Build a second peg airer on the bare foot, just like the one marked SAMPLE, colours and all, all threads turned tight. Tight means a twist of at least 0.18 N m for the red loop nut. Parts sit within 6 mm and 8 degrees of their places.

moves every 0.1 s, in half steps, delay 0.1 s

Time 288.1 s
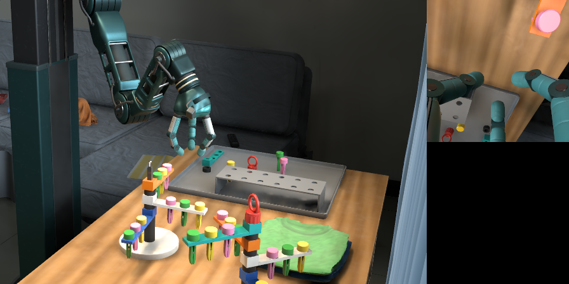C519 R495631625500600499413501549040t500472652i524514652m475514653e451619672

R541530601502472499500
R536530605502472499500
R530532607501472502500
R522532605501472502500
R516532607502470499500
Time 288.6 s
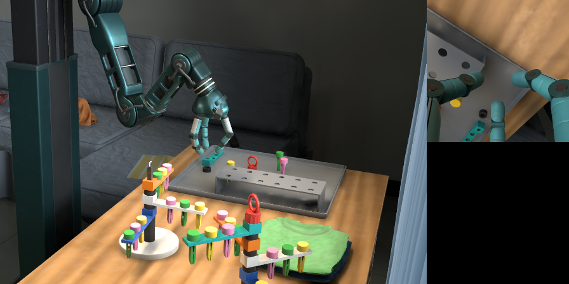C519 R506640653500600499403500525040t500472652i524514652m475514653e450626688

R509532607502470499500
R501534608502470499500
R494534608502470499500
R489532604501470502500
R487528588501474502500
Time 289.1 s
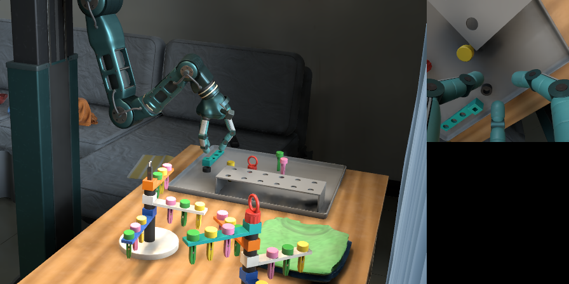C519 R508649682500600499400500497040t500472652i524514652m475514653e442631702

R487524567502480499500
R491514536502488499500
R497504512
hold
hold
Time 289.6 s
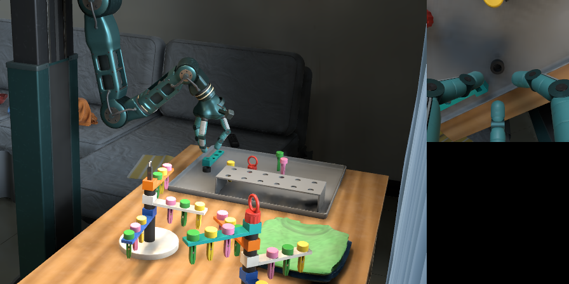C519 R505653696500600499402500482040t500472652i524514652m475514653e435633707

R500522500
R500544500
R500556500
R500556500
R500552500
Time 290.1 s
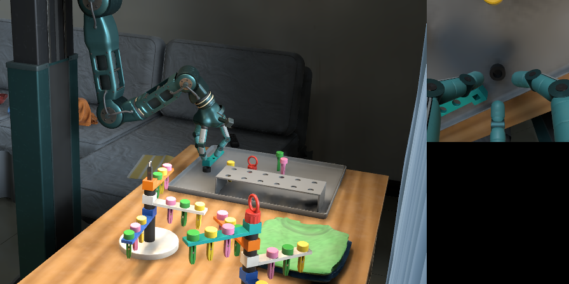C519 R505661696500600500402500482040t500472652i524514652m475514653e431634708

R500546500
R500528500
hold
hold
hold
